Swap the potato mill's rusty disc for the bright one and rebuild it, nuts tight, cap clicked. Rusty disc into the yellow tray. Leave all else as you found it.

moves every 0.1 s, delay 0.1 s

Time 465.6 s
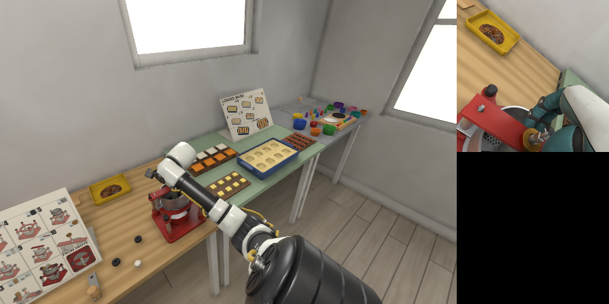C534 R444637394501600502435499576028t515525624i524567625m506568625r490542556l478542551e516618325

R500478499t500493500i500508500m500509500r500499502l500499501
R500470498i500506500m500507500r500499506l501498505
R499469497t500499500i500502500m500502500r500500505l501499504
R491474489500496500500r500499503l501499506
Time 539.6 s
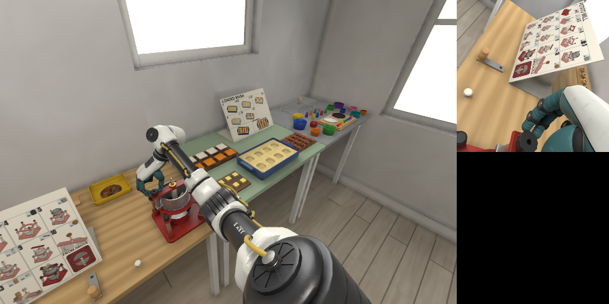C534 R430632382500600500407500463023t515525625i524564626m506562626r490540566l479539559e499605333

R501499499500551500500t501511498i499493498m500497498r500500497l500501498
R501498498500555500500t502516496i499491497m499494496l501500497
R500498498501558500500t503515496m499493496r500500497l501501497
R500498499501559500500r500500497l501501498
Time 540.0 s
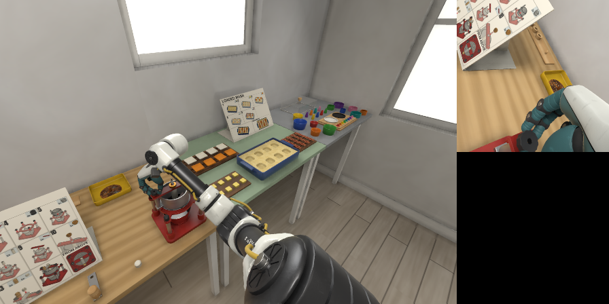C534 R430633382501600500406501535019t514528624i524562625m506562625r490540563l479539556e506616326

R499498499501559500500m500493498r500500497l501500498
R500498499501559500500r500500497l500500498
R500498498500559500500r500500497l500500498
R501498498500559499500
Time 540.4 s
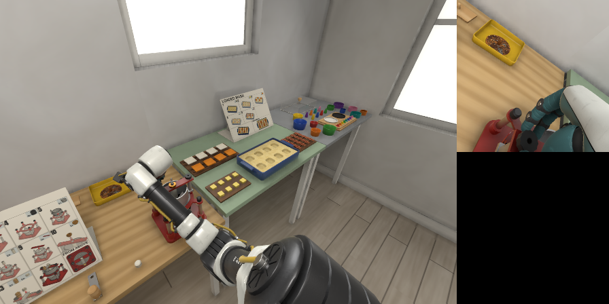C534 R430633382500600500452500588019t514528624i525562625m506562625r490540560l479540554e496623316

R500498499500560499500t504514496r500501497l500501498
R500498499500561498500
R500498498500560498500
R500497498500556499500t502510497i498494498m500496498
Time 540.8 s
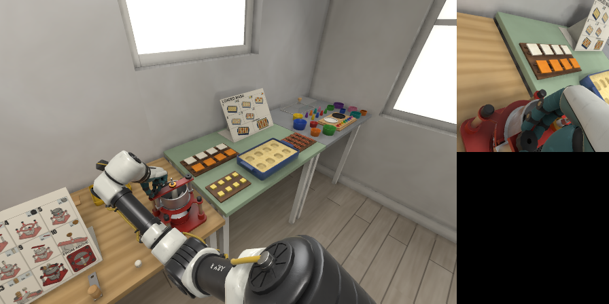C534 R431633383499600499541501591019t515528624i525562625m506561625r490541557l478541552e474616308

R500497498501535499500t500503500i500498500m500499500r500500501
R501497498500509499500t500499500i500501500m500502500l500500501
R501498498500477499500t500497500i500504500m500503500
R501498498500454500500t501495500i500507500m500506500
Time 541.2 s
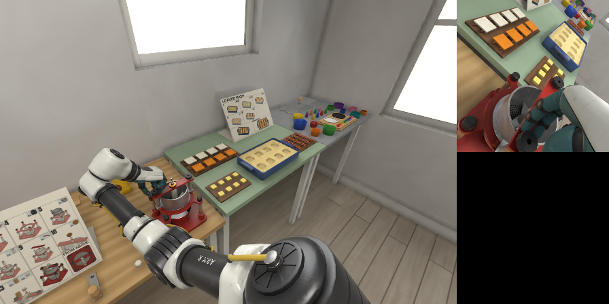C534 R431633382500600500557500582023t514525624i525564625m506564625r490541558l478541552e470612308

R501498498500442500500t501494500i500508500m500509500r500499504l501498502
R500498499500440500500t501498500i500505500m500506500l501498503
R500498499500440500500i499502500l501498503
R499498499500440500500t500502500r500500502l500500502
